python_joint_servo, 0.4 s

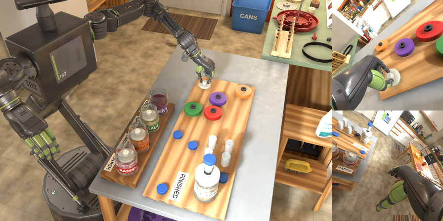R joints 53 83 -12 128 87 -98 39, 358 -351 281, 0 0 -100, 100 0 0, 96, tips 15 -12 123, 21 106 124, 4 106 125, -13 107 122, -28 104 102. L joints 82 84 -96 105 55 -51 55, 471 464 42, 0 0 -100, -94 -33 0, 10, tips 15 -29 124, 16 -65 126, 6 -43 74, -10 -40 66, -22 -38 59. Torso joints 376. Base. Camera 1018 -668 991, -42 61 -68, 83 56 0
right.servo_j([0.919, 1.448, -0.201, 2.227, 1.523, -1.702, 0.682])
right.gripper.move(0.096)
right.move_thumb(0.015, -0.012, 0.123)
right.move_index(0.021, 0.106, 0.124)
right.move_middle(0.004, 0.106, 0.125)
right.move_ring(-0.013, 0.107, 0.122)
right.move_little(-0.028, 0.104, 0.102)
left.servo_j([1.432, 1.459, -1.674, 1.834, 0.955, -0.898, 0.968])
left.gripper.move(0.010)
left.move_thumb(0.015, -0.029, 0.124)
left.move_index(0.016, -0.065, 0.126)
left.move_middle(0.006, -0.043, 0.074)
left.move_ring(-0.010, -0.040, 0.066)
left.move_little(-0.022, -0.038, 0.059)
torso.move(0.376)
base.move(0.000, 0.000, 0.000)

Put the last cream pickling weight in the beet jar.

right.servo_j([0.918, 1.450, -0.200, 2.227, 1.524, -1.700, 0.682])
left.servo_j([1.443, 1.465, -1.663, 1.843, 0.969, -0.916, 0.956])
left.gripper.move(0.000)
left.move_thumb(0.016, -0.040, 0.121)
left.move_index(0.017, -0.053, 0.122)
left.move_middle(0.007, -0.043, 0.071)
left.move_ring(-0.010, -0.041, 0.063)
left.move_little(-0.021, -0.039, 0.056)
